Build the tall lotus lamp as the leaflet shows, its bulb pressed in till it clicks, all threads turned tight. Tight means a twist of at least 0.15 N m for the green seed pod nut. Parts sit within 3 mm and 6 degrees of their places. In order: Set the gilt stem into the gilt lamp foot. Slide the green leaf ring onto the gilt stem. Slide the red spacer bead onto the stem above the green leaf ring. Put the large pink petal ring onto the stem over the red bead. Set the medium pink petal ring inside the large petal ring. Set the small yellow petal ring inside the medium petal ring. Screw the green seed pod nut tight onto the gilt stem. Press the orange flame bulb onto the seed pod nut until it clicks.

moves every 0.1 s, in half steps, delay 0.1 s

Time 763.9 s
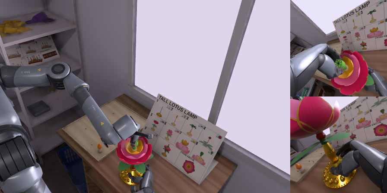C537 R500748425439541568567481572049t522516624i526577624m506585625r487541561e440704337 L496699429500600500487500401023t517471623i526431624m506433624r487459561e420632454

L504502498498556502500
hold
Lt495467486m500513494r500499498
hold
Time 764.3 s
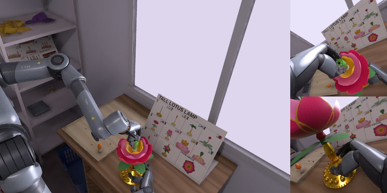C537 R500748426439541568568482571049t522516624i526577624m506585625r487541561e440704337 L496699430499600501454500411022t524472623i526430625m506435624r487459558e417627464

L506504494498506500500t497478492i499516496m500509496r500499500
Lt499495499i500504499m500502499r500501501
R496520498 Lt501501500i500499500m500499500
R496520500 Lt500502500i500499500m500499500
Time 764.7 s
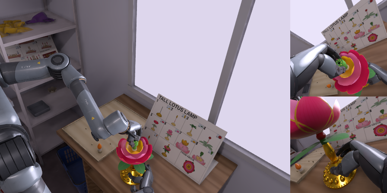C537 R500748426440541568568482571049t522516624i526577624m506585625r487541561e440704337 L496699430499600501453500412023t524472623i526429625m506435624r487458557e417627464

L508504496t500502500i500499500m500498500
Lt500503500i500499500m500498500
Lt498507501i500496500m500493500r500500502
Lt495506500i500496499m500492500r500500505
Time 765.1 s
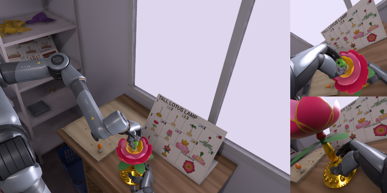C537 R500748425440541568568482571048t522516624i526577624m506585625r487541561e440704337 L496699429499600500452500412028t525474623i526426625m506433624r487459558e417627464

Lt494505500i500498499m500492500r500501506
Lt495502500i500501500m500496500r500500506
Lt497501500i500503500m500500501r500500504
Lt498500500m500502500
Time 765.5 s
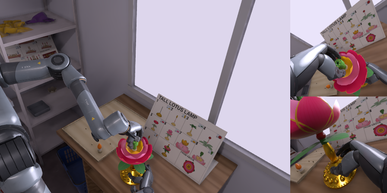C537 R500748425439541568568481571048t522516624i526577624m506585625r487541561e440704337 L496700429499600500452500413040t519480623i526423624m506424624r487460564e417627464

hold
Lr500500501
hold
hold
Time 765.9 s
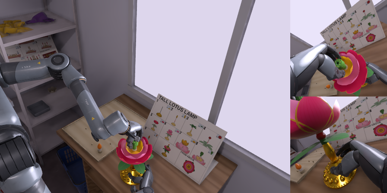C537 R500748425439541568568481571048t522516624i526577624m506585625r487541561e440704337 L496700429499600500451499413038t517480623i526426624m506425624r487460566e417627464

hold
L506502504
L508504504
hold
hold
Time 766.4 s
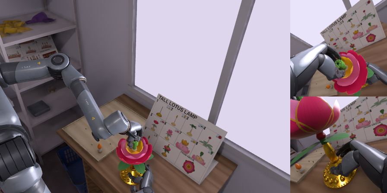C537 R500748426439541568568481571048t522516624i526577624m506585625r487541561e440704337 L497700429499600500452499413038t517480623i526426624m506426624r487460567e417627464

hold
Lt500496500i500504500m500505500
Lt500491500i499510500m500510500
Lt500489500i499511500m500512500
Lt500496500i500502500m500500499
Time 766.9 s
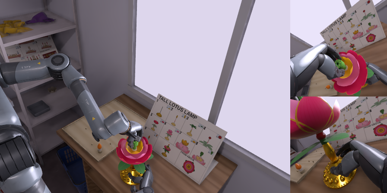C537 R500748426439541568568481571048t522516624i526577624m506585625r487541561e440704337 L497700429499600500452500413028t517475623i526430625m506430625r487460567e417628464

Lt501491497i500504498m500504497r500500499
Lt502476492i499511496m500511495r500500497
Lt504466486i499518494m500518493
Lt504468487r500500497
